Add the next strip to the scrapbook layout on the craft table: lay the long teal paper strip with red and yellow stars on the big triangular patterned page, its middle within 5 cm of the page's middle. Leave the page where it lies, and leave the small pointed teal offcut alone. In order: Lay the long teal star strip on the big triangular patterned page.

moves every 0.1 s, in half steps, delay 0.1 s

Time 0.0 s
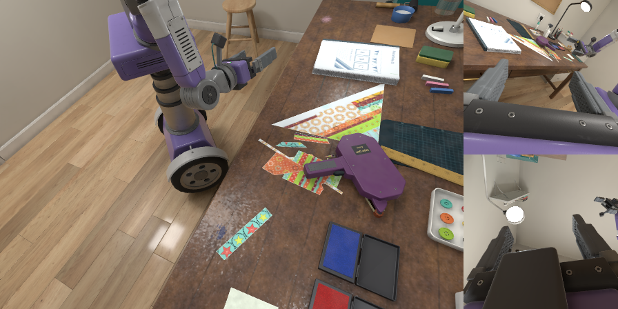C554 R510596404563509577425534557094e451524386 L507589546539507408414466461094e441525589

hold
R498502488497504500500
R493506469493512498500
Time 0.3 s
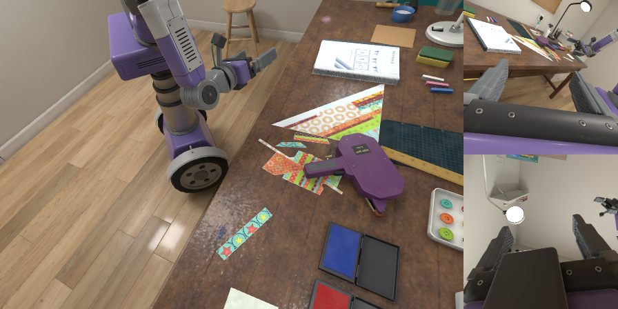C554 R510596404563509577425534557094e451524386 L507589546539507408414466461094e441525589

R490510449486520496500
R485514435482524497500
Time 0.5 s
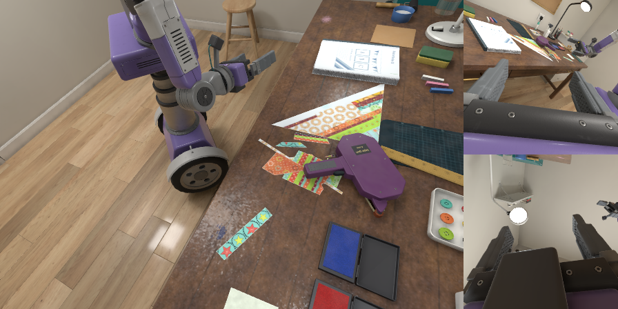C554 R509596400567511573429537560094e450524386 L507589546539507408414466461094e441525589

R482516424479528499500
R482516421479528499500
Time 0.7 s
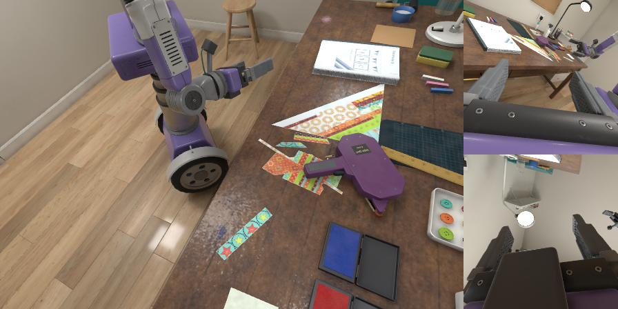C554 R507598392574516566435542563094e448523385 L507589546539507408414466461094e441525589

R481518420477528501500
R481520417478530502500
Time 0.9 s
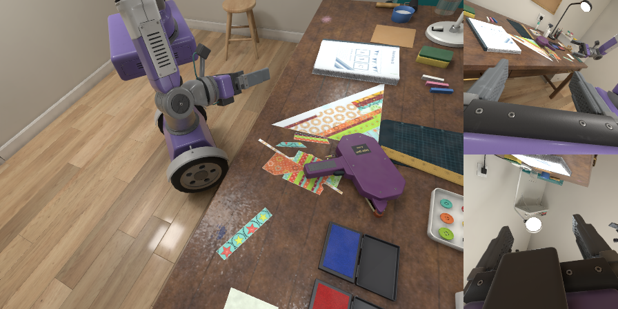C554 R505600384580520556442547566094e446523385 L507589546539507408414466461094e441525589

R481518417478530502500
R479520417477528503500
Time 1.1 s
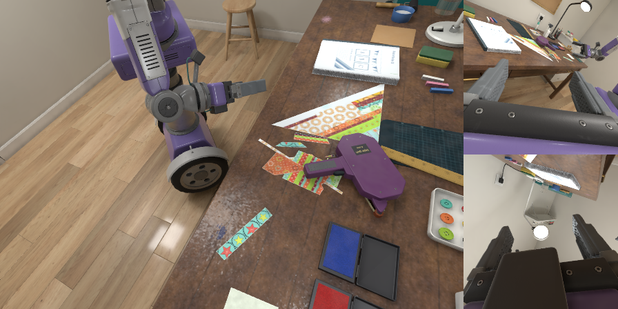C554 R503602375586525545449552568094e444522385 L507589546539507408414466461094e441525589

R477522415477528506500
R478522412478530508500
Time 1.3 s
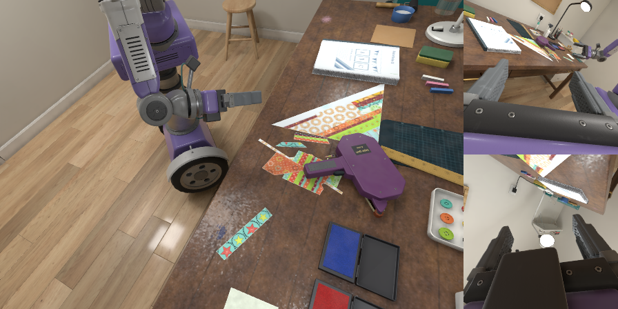C554 R501604366589530534455558568094e442522384 L507589546539507408414466461094e441525589

R478522412479530509500
R476526414480528511500
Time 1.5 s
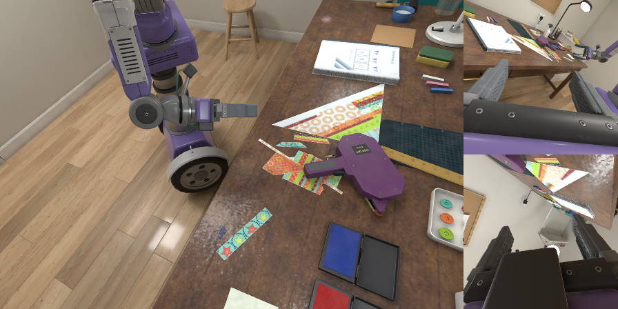C554 R498606356591535521461562568094e441523384 L507589546539507408414466461094e441525589

R475528412482528512500
R474528411480528514500
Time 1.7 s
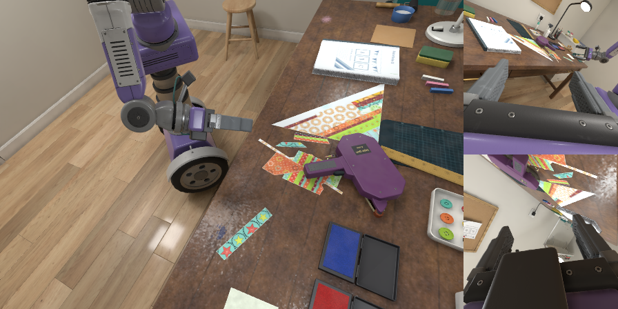C554 R496609347591539510465565567094e440524383 L507589546539507408414466461094e441525589

R474530408481528515500
R471532407483528517500
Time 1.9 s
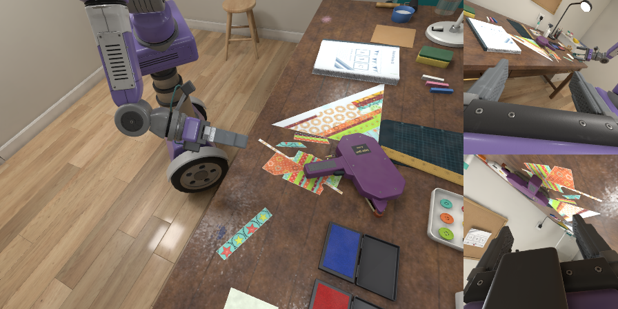C554 R493612337590544497468568566094e440525382 L507589546539507408414466461094e441525589

R471532407484528518500
R471532407484528518500
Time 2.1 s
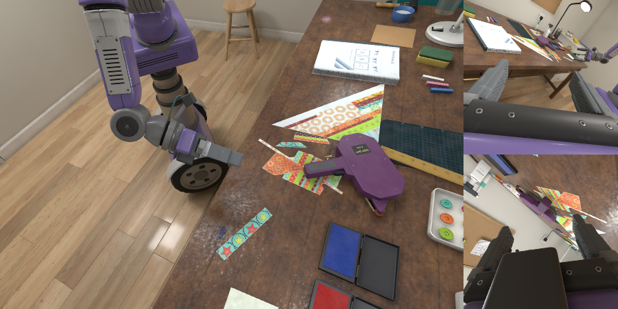C554 R490616327586549486471570565094e440527381 L507589546539507408414466461094e441525589

R474530418488524517500
R476526432491520515500
